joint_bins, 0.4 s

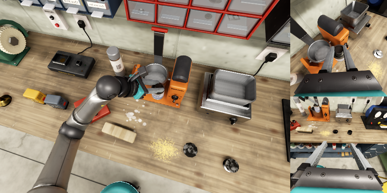R joints 59 44 -24 137 -93 82 18, 347 -26 294, 40 73 -56, 88 -48 -1, 80. L joints -7 57 50 108 -124 86 6, 378 552 205, 72 24 -65, 32 -95 1, 27. Torso joints 296. Camera 305 282 728, 2 41 -91, 99 -15 -5

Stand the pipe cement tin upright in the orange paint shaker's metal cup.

128 128 128 128 128 128 128 255 146 158 97 72 100 104 159 0 128
